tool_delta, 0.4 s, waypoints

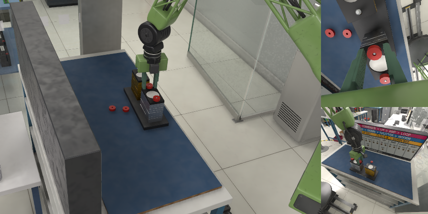R 34 839 1191, 0 100 0, 96 0 29, 34. Base. Camera 973, 6 62 79, 100 -9 0

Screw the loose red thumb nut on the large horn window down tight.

R500500500500500426500 B500500500
